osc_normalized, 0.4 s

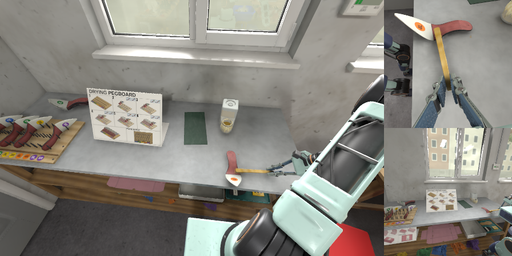R 386 -214 35, 13 57 -81, 98 5 18, 13. Base. Head 6 49. Camera -2 143 762, 66 7 -75, 10 -99 0

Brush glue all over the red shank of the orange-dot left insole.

[0.000, 0.053, 0.021, -0.008, -0.001, -0.007, 0.87, 0.000, 0.000, 0.000, 0.000, 0.000]
